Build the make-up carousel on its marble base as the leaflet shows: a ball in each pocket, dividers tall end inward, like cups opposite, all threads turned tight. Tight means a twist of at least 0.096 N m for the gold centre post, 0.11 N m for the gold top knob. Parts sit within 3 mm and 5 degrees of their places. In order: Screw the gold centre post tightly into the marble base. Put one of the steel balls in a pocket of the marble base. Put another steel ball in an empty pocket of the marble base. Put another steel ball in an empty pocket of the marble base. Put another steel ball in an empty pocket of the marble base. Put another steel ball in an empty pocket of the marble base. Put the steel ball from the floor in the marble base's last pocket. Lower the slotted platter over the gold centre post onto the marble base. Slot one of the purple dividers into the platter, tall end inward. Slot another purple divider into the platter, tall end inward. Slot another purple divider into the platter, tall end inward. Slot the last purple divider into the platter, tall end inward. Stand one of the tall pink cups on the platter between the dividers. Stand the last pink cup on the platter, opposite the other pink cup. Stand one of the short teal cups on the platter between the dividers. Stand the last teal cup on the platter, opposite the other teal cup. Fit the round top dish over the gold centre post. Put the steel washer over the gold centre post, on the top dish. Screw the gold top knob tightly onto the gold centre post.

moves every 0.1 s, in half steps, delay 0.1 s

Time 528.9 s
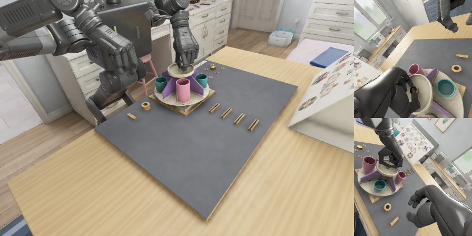C541 R458568383500600500596500473015t515532624i524562625m507562626r490541566l479539559e358543358 L502583411495600503467496594007t519469607i518439608m506455566r490459559l479460553e532514494

Lt498497498m500501501r500500501l500500501
L500506496
hold
L502504496
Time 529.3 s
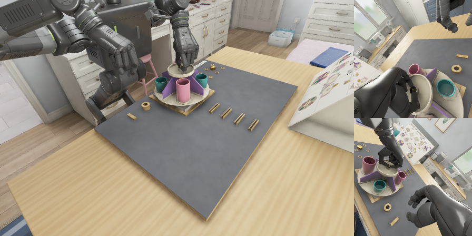C541 R459568383500600500596500473015t515532624i524562625m507562626r490541566l479539559e358543358 L502583411495600502466496594006t518469607i518439608m506456567r490459560l478460554e531514493

L504502496
L507502495
L508500493
L504500493
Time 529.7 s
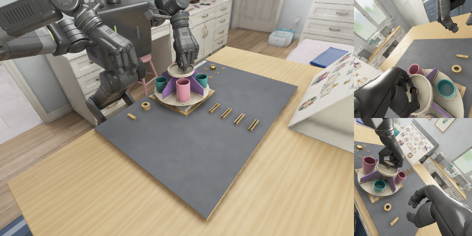C541 R458568383500600500596500473015t515532624i524562625m507562626r490541566l479539559e358543358 L502583411495600503467496594006t518469607i518439608m506456567r490459560l478460554e531515493

L501500494t499495497i501506498m500499499r500499499l501499499
L500502496
L500504496t499494496i501507497m500499498r500499497l500499498
hold
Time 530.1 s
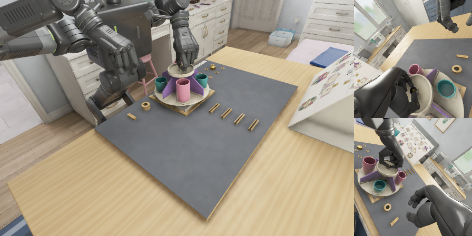C541 R459568383500600500596500473015t515532624i524562625m507562626r490541566l479539559e358543358 L502583411495600503466496594007t517469607i518439608m506456566r490458559l479459553e531515493

L502506496m500500497l500500498
L503506495
L504502491
L503502495
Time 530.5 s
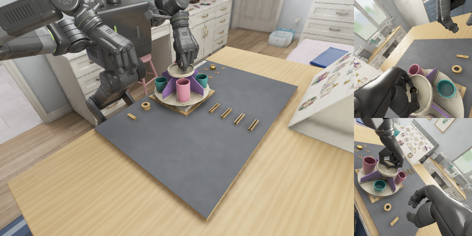C541 R458568383500600500596500473015t515532624i524562625m507562626r490541566l479539559e358543358 L502583411495600502466496594007t517469607i518439608m506455563r490457557l478459552e531515493

L502502496
L499504497
hold
L499506497
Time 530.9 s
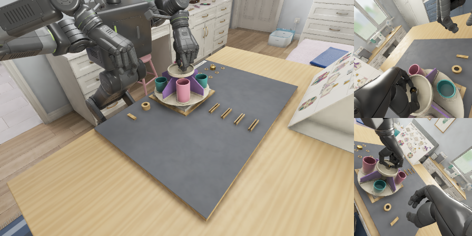C541 R459568383500600500596500473015t515532624i524562625m507562626r490541566l479539559e358543358 L502583411495600503466496594007t517469607i518439608m506455563r490458557l478459551e531515493

L502506496
L501502494
L500502491
L501502489
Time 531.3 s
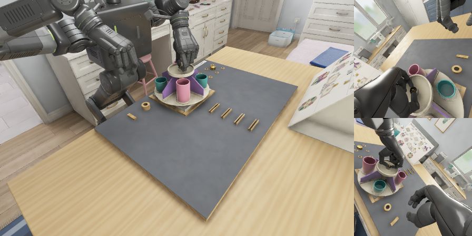C541 R458568383500600500596500473015t515532624i524562625m507562626r490541566l479539559e358543358 L502583411495600503466496594007t517469607i518439608m506455563r490458557l478459551e531515493

L500500491
L500500496
L499502497
hold
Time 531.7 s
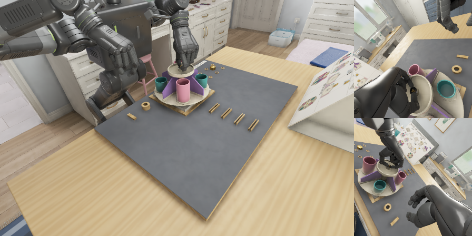C541 R459568383500600500596500473015t515532624i524562625m507562626r490541566l479539559e358543358 L502583411495600503466496594007t516469607i518439608m506455563r490458557l478459551e531515492

L499504497
hold
hold
Lt501497498i501503499
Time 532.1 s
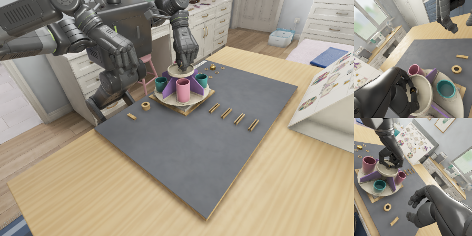C541 R459568383500600500596500473015t515532624i524562625m507562626r490541566l479539559e358543358 L502583411495600502466496594007t516469607i518439608m506455563r490458557l478459551e531515493

Lt500501500i500501500
L500502496i500499500
L500498496t500502500i500498500
L502490501t500503500i500497500
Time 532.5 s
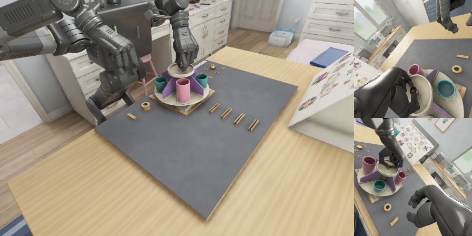C541 R459568383500600500596500473015t515532624i524562625m507562626r490541566l479539559e358543358 L502583411495600502466496594007t517470607i518439608m506455563r490458557l478459551e531515493

L507480508t500503500i500497500
L522478531t500504500i499494500m500501505r500502503l500501503
L540486555m500501506r500503504
L558504580499500497500m500499507r500502506l501503504e544536660
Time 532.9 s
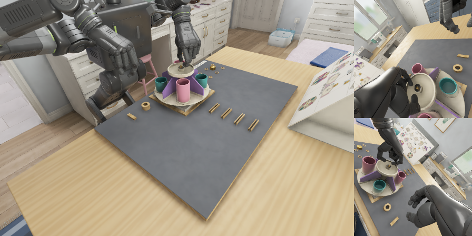C541 R459568382500600500596500473015t515532624i524562625m507562626r490541566l479539559e358543358 L505579415495600502466496594014t517474607i518434608m506456565r490459558l478459553e532514497

L567518594m500500506l501501505e538552675
L569526599499502497500m500500505r500500504e529566684
L569528599499502497500m500501504r500499503e519582688
L570528597500500496500r500500502l500500502e503590687
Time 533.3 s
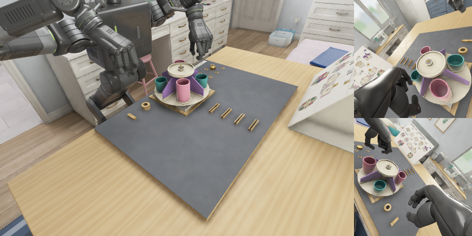C541 R459568383500600500596500473015t515532624i524562625m507562626r490541566l479539559e358543358 L518582434496600501467498594016t517475607i517431608m506456573r490460564l479461558e538519519

L569530599500500496500r500500502e487602683
L568530596r500500501e472608678
L565528590500500496500
L556532577
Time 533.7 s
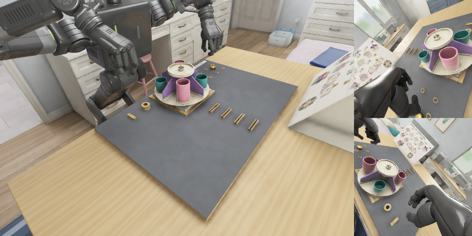C541 R459568383500600500596500473015t515532624i524562625m507562626r490541566l479539559e357543358 L532588453498600500467500594016t517475607i517431608m506457574r490460566l479461559e538532545

L542532559
L526530533
L513524513
L504514500
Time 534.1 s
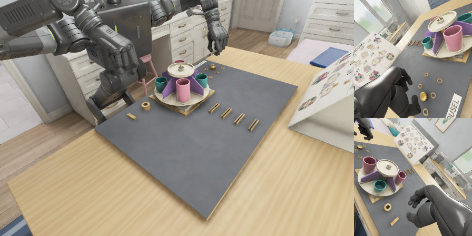C541 R458568383500600500596499473015t515532624i524562625m507562626r490541566l479539559e357544358 L540593465500600500467500594016t517475607i517431608m506457574r490460566l479461560e533544560

L500506496
L498502495
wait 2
Lt501500501i500499502m500500501
Lt501505508i500491511m499499512
Lt501518516i501477517m498489532
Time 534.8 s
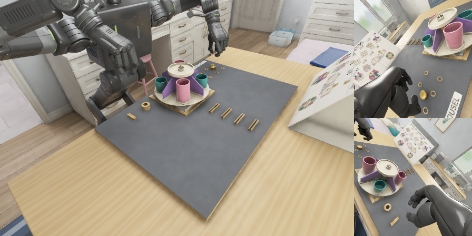C541 R459568383500600500596500473015t515532624i524562625m507562626r490541566l479539559e357544358 L541595465500600500467500594016t517475607i517431608m506457574r490460566l479461560e533545561

Lt500530516i504469514m499460547
Lt498531508i506474505m501441538
Lt499520500i506486499m502454519
Lt498509498m502471503
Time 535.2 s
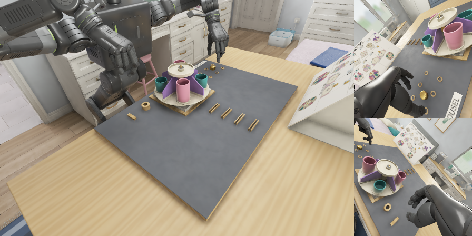C541 R459568383500600500596500473015t515532624i524562625m507562626r490541566l479539559e357544358 L541595465500600500467500594077t517503625i520399626m505424622r490460566l479461560e533545561

Lm500489500
Lm500493500
Lt500492501i500501500m500505500
L498504495t500489502i500506500m500511500
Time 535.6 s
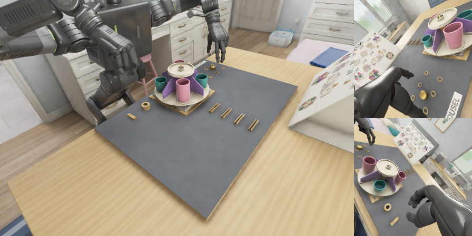C541 R459568383500600500596500473015t515532624i524562625m507562626r490541566l479539559e357544358 L541594465500600500467500594096t515512623i523398626m506395626r490460566l479461560e533545561

L498506495t500487501i500509500m500511500
L498508495t500488500m500511500
L496510494t500490500i501507499m500511500
L496514496t500489500i500509500m500512500
